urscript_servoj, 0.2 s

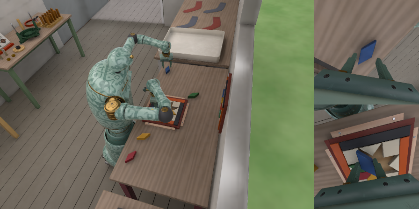R joints 105 18 -94 128 120 -106 -18, 346 -30 75, 4 0 -100, 31 95 1, 37. L joints 114 84 -108 108 120 -100 -31, 435 459 52, -1 -1 -100, -100 -8 1, 56. Torso joints 219. Base. Camera 442 -1083 1242, -6 67 -74, 100 -1 -9
servoj([1.8281, 0.3110, -1.6380, 2.2340, 2.0978, -1.8455, -0.3173]) # right
rq_move(169) # right
servoj([1.9836, 1.4719, -1.8763, 1.8911, 2.0888, -1.7381, -0.5369]) # left
rq_move(125) # left
set_torso([0.219])
set_base([0.000, 0.000, 0.0000])

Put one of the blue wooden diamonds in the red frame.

servoj([1.8097, 0.3021, -1.6551, 2.2224, 2.0753, -1.8454, -0.3190]) # right
rq_move(183) # right
servoj([1.9446, 1.4648, -1.8868, 1.8913, 2.0299, -1.6655, -0.5575]) # left
set_base([0.000, 0.000, 0.0003])
